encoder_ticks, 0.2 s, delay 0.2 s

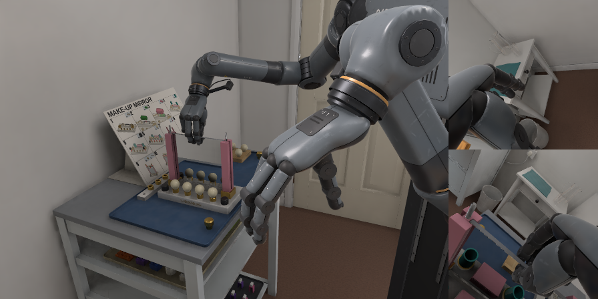R joints -10 52 14 108 84 -77 -51, 455 -420 987, 3 3 -100, 60 80 4, 0, tips 17 37 123, 24 54 124, 6 53 124, -14 43 57. L joints 6 1 -12 140 -7 -109 10, 453 203 1114, 0 0 -100, -100 0 0, 96, tips 17 13 122, 29 -106 123, 6 -107 125, -18 -107 121. Torso joints 782. Camera 627 522 1346, -24 -89 -38, -96 28 -4
1935,2637,2211,3272,3006,1173,1468,0,17,37,123,24,54,124,6,53,124,-14,43,57,2111,2054,1912,3639,1967,811,2157,96,17,13,122,29,-106,123,6,-107,125,-18,-107,121,782

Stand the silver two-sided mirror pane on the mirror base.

1934,2636,2209,3271,3003,1175,1467,0,18,37,123,24,53,124,6,52,124,-14,43,56,2111,2054,1912,3639,1967,812,2157,96,17,13,122,29,-106,123,6,-107,125,-18,-107,121,782
